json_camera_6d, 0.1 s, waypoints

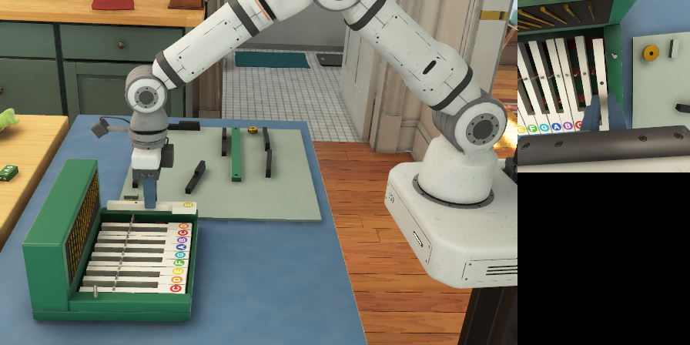R -207 52 1179, -5 88 47, -4 -47 88, 11. Camera 1571, 5 -88 -47
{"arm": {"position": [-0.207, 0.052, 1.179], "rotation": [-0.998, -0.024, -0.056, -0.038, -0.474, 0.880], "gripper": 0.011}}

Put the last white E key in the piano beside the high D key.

{"arm": {"position": [-0.213, 0.056, 1.181], "rotation": [-0.998, -0.028, -0.061, -0.040, -0.472, 0.881], "gripper": 0.000}}
